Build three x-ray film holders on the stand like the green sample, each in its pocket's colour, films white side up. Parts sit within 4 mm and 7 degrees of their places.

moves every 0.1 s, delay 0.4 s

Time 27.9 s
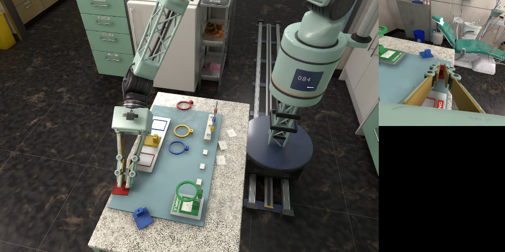C547 R446688363491553416401500511013e516548466

R524480539503503496500
R525488539504503495500
R523496536503502496500
R519501531502501497500
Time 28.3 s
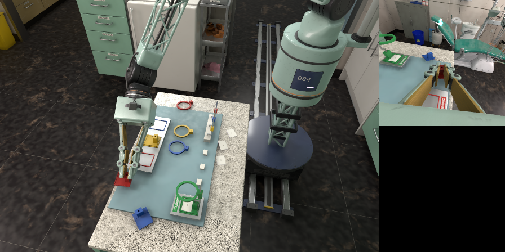C547 R450680369488554417401501514013e519539468

R514510521502500497500
R508514512502500497500
R503514505
R501509503
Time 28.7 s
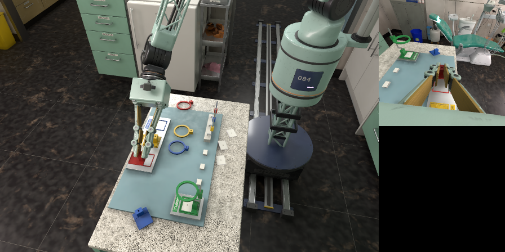C547 R460675385486557419402505520013e524524476

R500505501
R500502500
hold
hold
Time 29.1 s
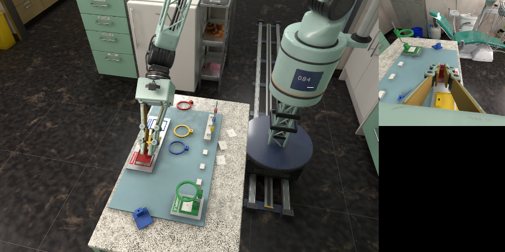C547 R463679389487559420403507521013e523524478

R500502500
R499505500
R499506500
R499505499
R499503499
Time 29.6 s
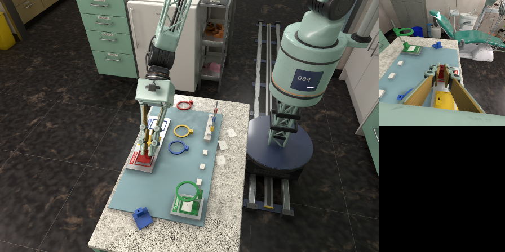C547 R463680389487559420402507521013e523525478

R498503499
R500503500498500503500
R502504501496501506500
R502504501495501506500
